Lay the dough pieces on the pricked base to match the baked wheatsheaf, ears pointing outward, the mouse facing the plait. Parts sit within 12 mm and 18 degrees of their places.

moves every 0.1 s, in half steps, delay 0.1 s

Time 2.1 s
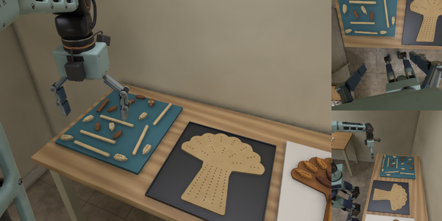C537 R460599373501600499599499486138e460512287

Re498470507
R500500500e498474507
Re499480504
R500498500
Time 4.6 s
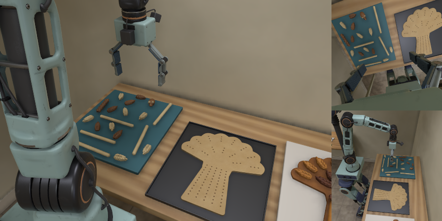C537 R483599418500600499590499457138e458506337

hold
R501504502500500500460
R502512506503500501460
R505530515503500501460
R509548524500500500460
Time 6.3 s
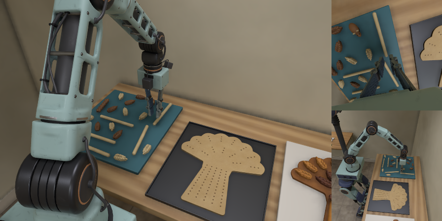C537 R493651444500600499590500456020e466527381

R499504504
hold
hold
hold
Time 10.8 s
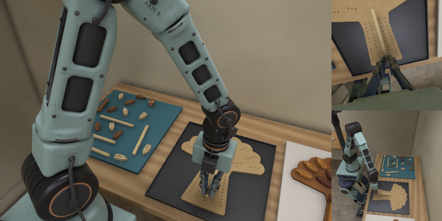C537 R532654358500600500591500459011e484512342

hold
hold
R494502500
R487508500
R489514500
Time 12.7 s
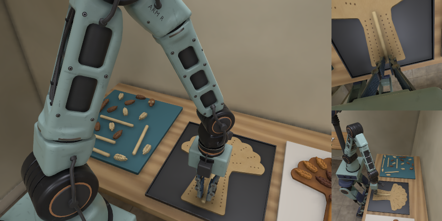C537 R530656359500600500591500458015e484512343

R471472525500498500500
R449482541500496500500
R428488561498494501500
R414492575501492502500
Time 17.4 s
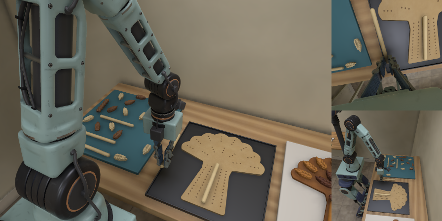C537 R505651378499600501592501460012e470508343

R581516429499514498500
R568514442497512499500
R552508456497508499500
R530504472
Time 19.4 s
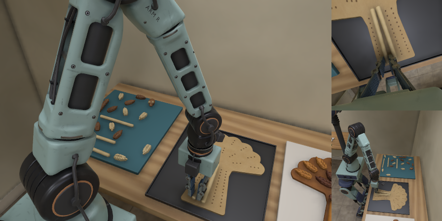C537 R524661361500600500587500450015e485514347

R500468500
R494460502500498500500
R486462507500496500505
R464472519500484500500
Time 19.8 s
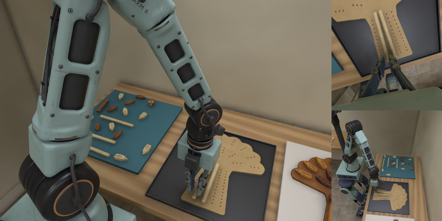C537 R522654362500600500587500451015e478510342

R443482531500468500500
R420488543500452500500
R404492553500440500500
R395496556500432500500
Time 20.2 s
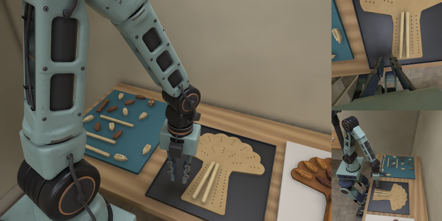C537 R506651371501600500599499483020e469507339

R393500557501428502500
R395500556501428502500
R394500559501428502500
R394502559501428502500
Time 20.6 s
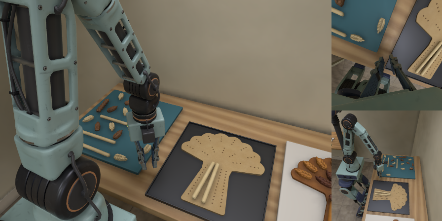C537 R483650384501600500593499537020e463507340

R395506556501428502500
R393508557501430502500
R395508556501434502500
R415506547499448503500
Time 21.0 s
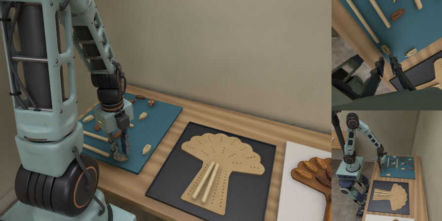C537 R461652396501600500562499579020e460508348

R434502536501462504500
R461500522501478504500
R482500510501490502500
R495502504501496502500
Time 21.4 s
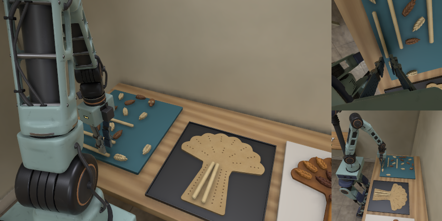C537 R451652402500600500545500589020e458510352

hold
hold
hold
hold
R501514502
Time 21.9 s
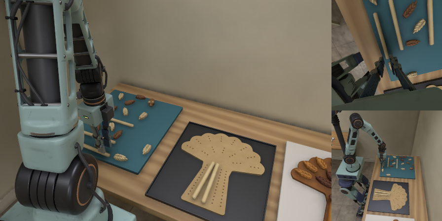C537 R451652402500600500544500590020e458510352

R499528503
R499536503
R500534500
R502524499
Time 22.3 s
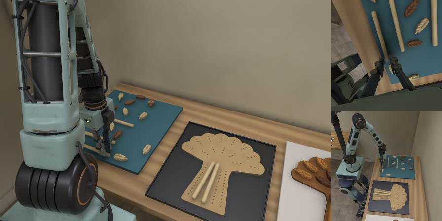C537 R451658402500600500544500590020e459513359

R500510500
R500504500
hold
hold
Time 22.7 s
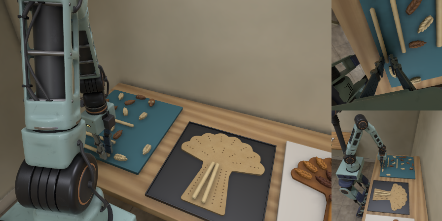C537 R451661402500600500544500590020e459513361

hold
R500498500500500500491
hold
R500500500
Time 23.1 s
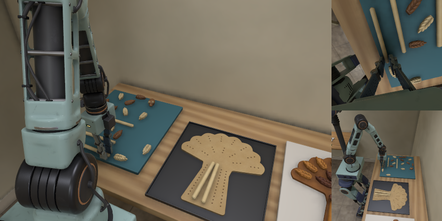C537 R451661402500600500544500590013e459513360

hold
R500492500
R500478500
R504466499
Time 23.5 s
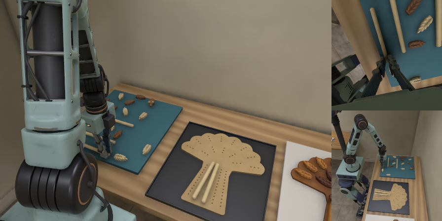C537 R451659402500600500544500590012e459513360

R507460495500502500500
R523466488500508500500
R546480475500518500500
R572490464500530500500
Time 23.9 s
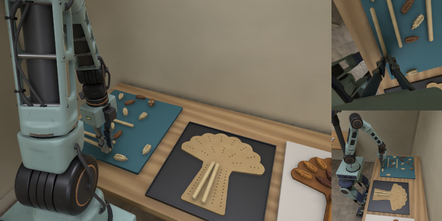C537 R456651399500600500550500586012e460509349

R593494452500542500500
R606496445500548500500
R609498442499552498500
R607500443497554499500
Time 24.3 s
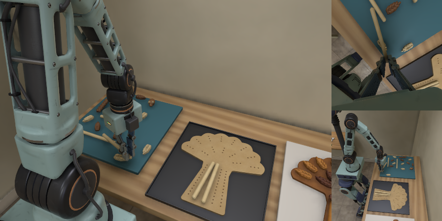C537 R478650388499600501577500564012e463507341

R609500442497556499500
R608500445499554498500
R608502445499554498500
R607506443497554499500
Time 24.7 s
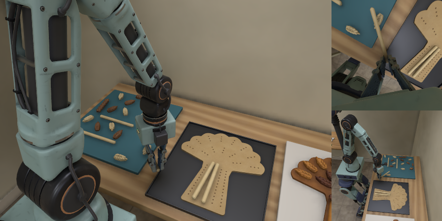C537 R501650375499600501596501527012e469507339

R611510442497554499500
R611512443499554498500
R611514443499552496500e550518522
R598512448499546496500
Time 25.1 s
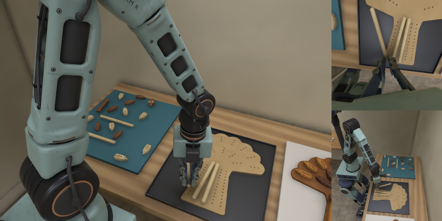C537 R522652364499600501600501492012e477509340

R579506459499536498500
R554502472499524498500
R529502486497512499500
R511502494
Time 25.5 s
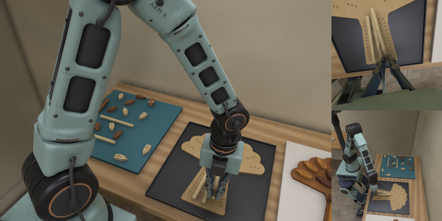C537 R537654355499600500595501467012e486513343

R504500499499500498500
hold
hold
hold
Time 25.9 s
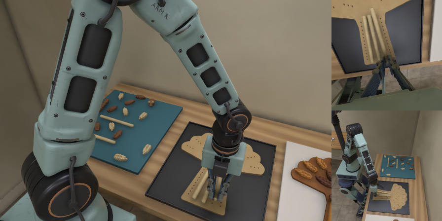C537 R537654355500600500595500467012e486513343

hold
R500512500
R499524498
R499530498
R498528501
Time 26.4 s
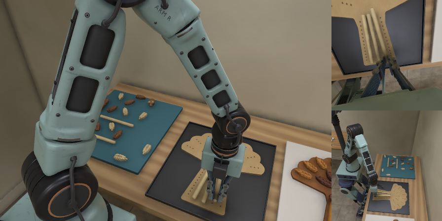C537 R537657355500600500595500468012e490515345

R498520501
R498512501500500500503
hold
hold
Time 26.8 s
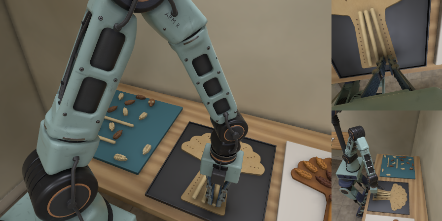C537 R537661355500600500595500467015e492516346

hold
R500484500
R498468501
R495462504
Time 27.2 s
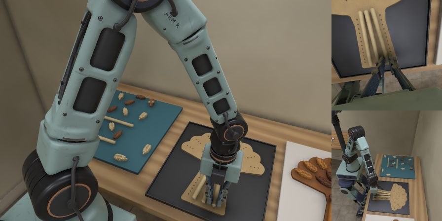C537 R537659355500600500595500467015e489514344

R489464512500498500505
R475472530500488500500
R459482551500478500500
R443488571500468500500
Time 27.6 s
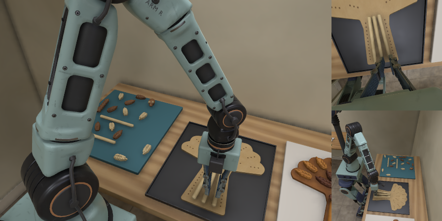C537 R534652358500600500596500471020e483512343

R431492586500460500500
R425496593500454500500
R421500594501452502500
R423500593501452502500
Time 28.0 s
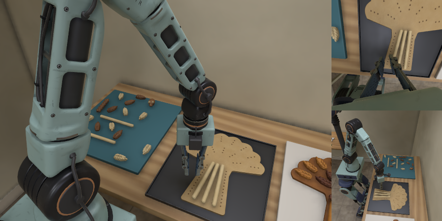C537 R518650379501600500600499505020e475510347

R424500591501452502500
R423500593501450502500
R423500593501450502500
R425502593503452501500
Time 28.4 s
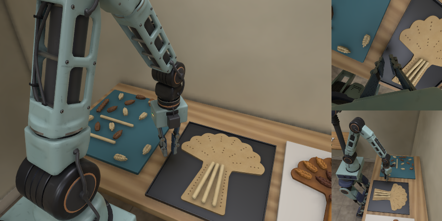C537 R501650399500600499591500541020e472512354

R423502593503452501500
R422504591501452502500
R423506593501452502500
R425506593502454499500
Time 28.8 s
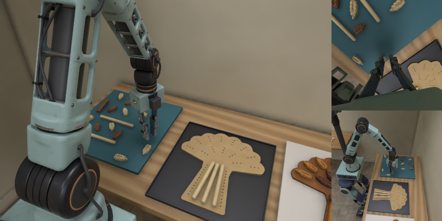C537 R484651420500600499570501572020e470517365

R426504590502458499500e480528552
R438502575503466501500e482526545
R452502557503474501500
R475500532503484501500
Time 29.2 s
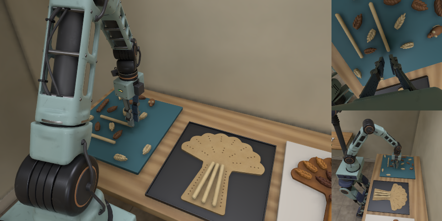C537 R470652438500600499546501589020e466523375

R488500515
R498500505501498502500
hold
hold
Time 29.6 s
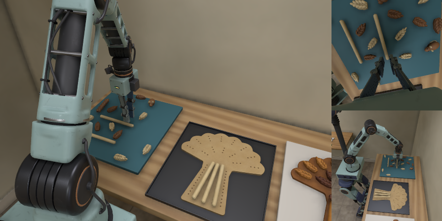C537 R467652442500600500541500591020e466523376

hold
hold
R502516499
R504530499
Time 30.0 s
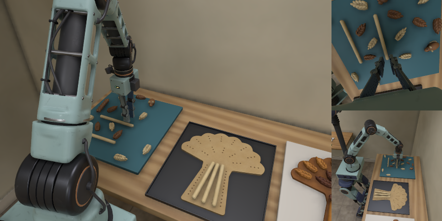C537 R467653441499600500541500591020e466524377

R504536501
R502534499
R500524500
R500512500
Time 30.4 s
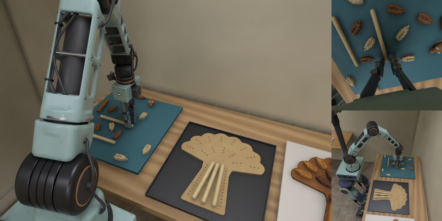C537 R468660441499600500541501591020e467527380

hold
R500500500
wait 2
R500500500499500498492
hold
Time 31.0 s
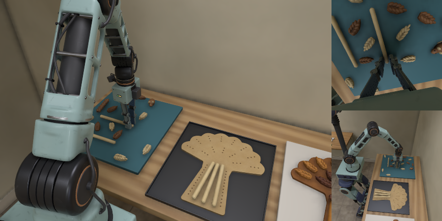C537 R468661441500600500541500591020e467527381

hold
hold
R502498499
R500486500
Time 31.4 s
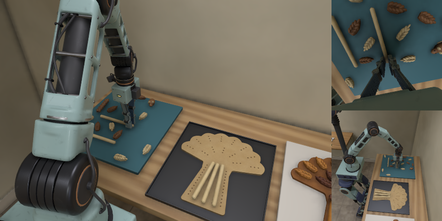C537 R468661441500600499541500591012e466527380

R500470500
R504460494
R510462486500506500500
R523472464501520502500
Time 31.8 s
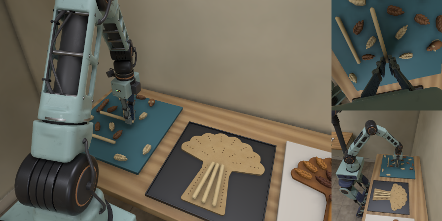C537 R469653440500600500543500590012e466523376

R538486440500534500500
R555492417500550500500
R564494401500564500500
R572496392498572501500
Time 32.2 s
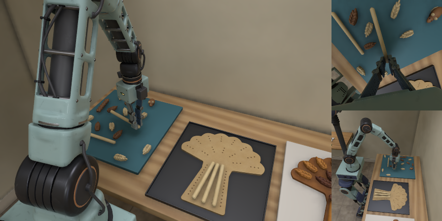C537 R480651423500600501572499569012e467516364

R572500392498576501500
R572500392498578501500
R570500392498578501500
R570506392498576501500
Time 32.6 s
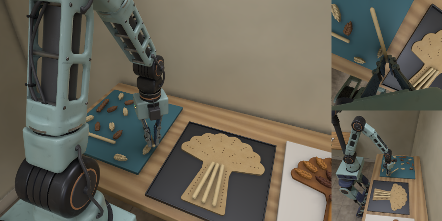C537 R495650398500600501599500517012e468511352

R570512392497576499500
R571514394497574499500
R571514394497568499500
R558510412498554501500
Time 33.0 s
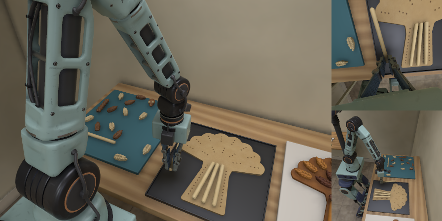C537 R508653378500600501594501467012e471509346

R544506433499542498500
R526502461499526498500
R513502483497510499500
R506502494497502499500
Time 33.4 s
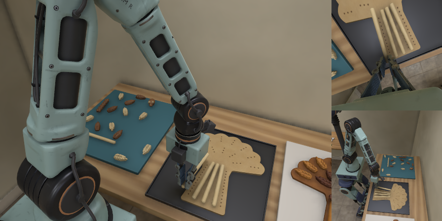C537 R516654365500600501582501442012e475509343

hold
hold
hold
hold
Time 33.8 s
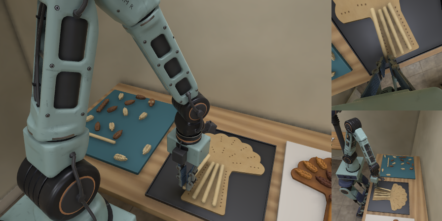C537 R517654365500600500582500442012e475509343

R501512502
R501524502
R501530502
R500528500
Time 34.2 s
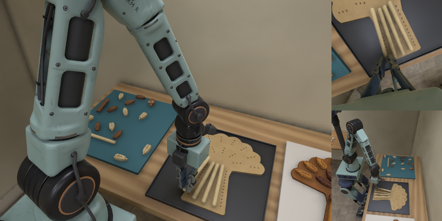C537 R517658365500600500582500442012e478511347

R502520499
R504512499500500500503
hold
hold
